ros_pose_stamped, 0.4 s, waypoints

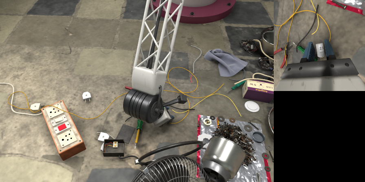R 570 -772 35, 3 60 -80, 95 -27 -17, 31. Camera 880 -1168 746, -50 41 -76, 64 77 -1
pose: {position: {x: 0.5695, y: -0.7721, z: 0.0353}, orientation: {x: -0.773, y: -0.549, z: -0.196, w: 0.252}}
gripper: {position: 0.0313}

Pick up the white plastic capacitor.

pose: {position: {x: 0.5696, y: -0.7719, z: 0.0353}, orientation: {x: -0.773, y: -0.549, z: -0.197, w: 0.252}}
gripper: {position: 0.0263}
